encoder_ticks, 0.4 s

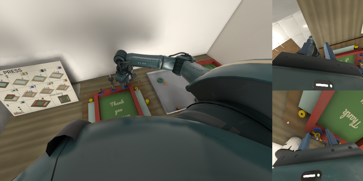R joints 60 37 -71 92 -114 92 18, 483 -185 889, 0 -1 -100, -53 85 -1, 51. L joints 88 87 -83 129 -86 95 -92, 318 351 1036, -1 0 -100, 71 -71 -1, 45. Torso joints 445. Base. Head -31 53. Camera 93 -38 1365, 52 -31 -80, -51 -86 0
2735,2473,1244,3095,754,3090,2258,51,3054,3036,1102,3520,1064,3126,997,45,445,0,0,2048,1696,2651

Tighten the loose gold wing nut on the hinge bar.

2777,2487,1185,3097,791,3052,1684,51,3054,3036,1102,3520,1064,3126,997,45,445,0,0,2048,1697,2651
